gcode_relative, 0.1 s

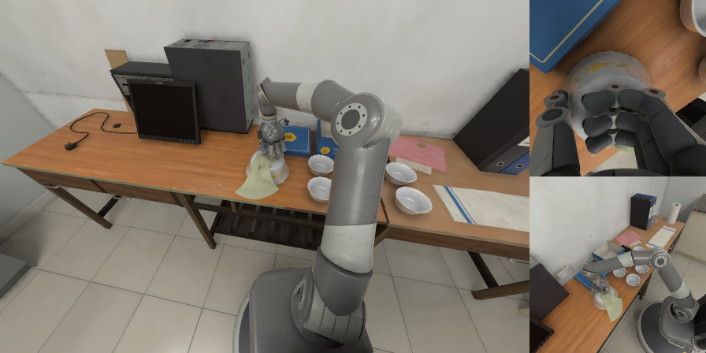R 622 58 817, -15 -9 -98, -83 -53 17, 46, tips 0 -97 174, 30 -25 118, 0 -27 116, -30 -27 116. Base. Head -5 48. Camera 18 150 1362, 67 -6 -74, -9 -100 0

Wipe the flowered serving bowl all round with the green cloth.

G91 G1 X3.9 Y1.3 Z0.7 A2.7 B-3.7 C-0.1 S47.4
M100 (middle) 0.0 1.9 3.0
M100 (ring) 0.0 1.5 2.9
